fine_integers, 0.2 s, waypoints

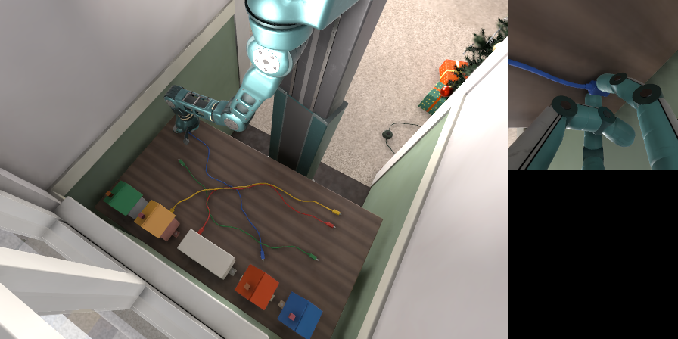R 197 -388 15, 11 -41 -91, 24 -87 42, 21, tips 0 30 107, 12 7 154, -12 7 154. Base. Camera 463 308 1083, -29 -29 -91, -70 72 -1
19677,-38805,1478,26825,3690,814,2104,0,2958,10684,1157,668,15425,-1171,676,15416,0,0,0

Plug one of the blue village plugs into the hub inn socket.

19784,-38424,3132,26777,3808,820,611,0,2980,10657,-152,-108,14688,189,-101,14633,-1,0,2
